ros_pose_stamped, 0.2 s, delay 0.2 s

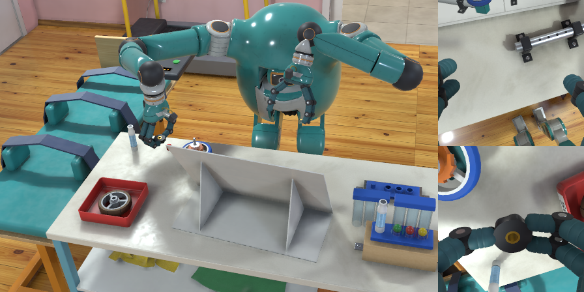R 551 -324 139, 0 -3 -100, 89 -45 1, 24, tips 0 -21 128, 12 20 130, -12 20 130. L 456 55 203, 44 -21 -87, -42 -91 1, 108, tips 0 63 145, 12 -62 147, -12 -62 146. Base. Camera 1863 209 1128, -78 -21 -59, -20 98 -8
right_pose: {position: {x: 0.5514, y: -0.3237, z: 0.1386}, orientation: {x: 0.852, y: 0.523, z: -0.006, w: 0.012}}
right_gripper: {position: 0.0240}
right_thumb: {thumb_x: 0.0000, thumb_y: -0.0211, thumb_z: 0.1277}
right_index: {index_x: 0.0115, index_y: 0.0201, index_z: 0.1299}
right_middle: {middle_x: -0.0115, middle_y: 0.0198, middle_z: 0.1299}
left_pose: {position: {x: 0.4558, y: 0.0551, z: 0.2028}, orientation: {x: 0.945, y: -0.206, z: 0.246, w: 0.059}}
left_gripper: {position: 0.1081}
left_thumb: {thumb_x: 0.0000, thumb_y: 0.0635, thumb_z: 0.1453}
left_index: {index_x: 0.0115, index_y: -0.0618, index_z: 0.1466}
left_middle: {middle_x: -0.0115, middle_y: -0.0617, middle_z: 0.1464}
base: {forward: 0.0000, left: 0.0000, turn_left: 0.000}

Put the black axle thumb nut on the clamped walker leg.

right_pose: {position: {x: 0.5150, y: -0.2573, z: 0.1407}, orientation: {x: 0.569, y: 0.822, z: 0.009, w: 0.008}}
right_gripper: {position: 0.0093}
right_thumb: {thumb_x: 0.0000, thumb_y: -0.0038, thumb_z: 0.1188}
right_index: {index_x: 0.0115, index_y: 0.0043, index_z: 0.1225}
right_middle: {middle_x: -0.0115, middle_y: 0.0041, middle_z: 0.1225}
left_pose: {position: {x: 0.4557, y: 0.0550, z: 0.2031}, orientation: {x: 0.945, y: -0.206, z: 0.246, w: 0.059}}
left_gripper: {position: 0.1083}
left_thumb: {thumb_x: 0.0000, thumb_y: 0.0634, thumb_z: 0.1453}
left_index: {index_x: 0.0115, index_y: -0.0623, index_z: 0.1465}
left_middle: {middle_x: -0.0115, middle_y: -0.0620, middle_z: 0.1463}
